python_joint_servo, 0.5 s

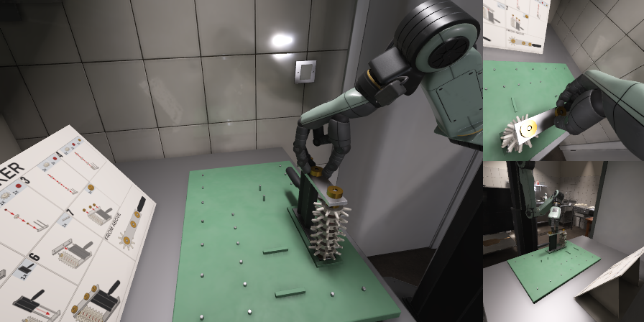R joints -25 0 127 -37 -109 52, 481 70 191, 0 0 -100, 72 -70 0, 20, tips 19 36 149, 31 74 150, 8 76 150, -13 52 67. Torso joints 816. Base. Camera 631 481 422, 2 -89 -46, -100 0 -4
arm.servo_j([-0.444, -0.001, 2.224, -0.641, -1.894, 0.900])
arm.gripper.move(0.020)
arm.move_thumb(0.019, 0.036, 0.149)
arm.move_index(0.031, 0.074, 0.150)
arm.move_middle(0.008, 0.076, 0.150)
arm.move_ring(-0.013, 0.052, 0.067)
torso.move(0.816)
base.move(0.000, 0.000, 0.000)

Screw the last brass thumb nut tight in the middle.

arm.servo_j([-0.305, -0.094, 2.325, -0.352, -1.672, 0.462])
arm.gripper.move(0.028)
arm.move_thumb(0.019, 0.032, 0.149)
arm.move_index(0.030, 0.080, 0.150)
arm.move_middle(0.008, 0.081, 0.150)
arm.move_ring(-0.013, 0.050, 0.072)
